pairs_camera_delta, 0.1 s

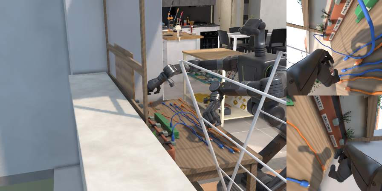R 64 -8 2198, -10 65 75, -95 17 -28, 11, tips 18 28 107, 17 65 108, 7 43 74, -10 41 66, -21 39 60. L 360 165 1572, 29 92 -25, 85 -13 51, 11, tips 18 -28 106, 18 -65 108, 7 -43 74, -10 -41 66, -21 -39 59. Base. Camera 685, -4 -96 -27

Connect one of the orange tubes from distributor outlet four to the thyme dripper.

R: position x=-5 y=+18 z=+48 rotation rx=+6.4 ry=+0.4 rz=+3.4 grip=+1 thumb thumb_x=+0 thumb_y=+0 thumb_z=+0 index index_x=+0 index_y=+0 index_z=+0 middle middle_x=+0 middle_y=+0 middle_z=+0 ring ring_x=+0 ring_y=+0 ring_z=+0 little little_x=+0 little_y=+0 little_z=+0 | L: position x=+8 y=+25 z=+12 rotation rx=-5.0 ry=+2.4 rz=-4.0 thumb thumb_x=+1 thumb_y=+0 thumb_z=+0 index index_x=+0 index_y=+0 index_z=+0 middle middle_x=+0 middle_y=+0 middle_z=-1 ring ring_x=+0 ring_y=+1 ring_z=+0 little little_x=+0 little_y=+0 little_z=+0 | base forward=+0 left=+0 turn_left=+0.0
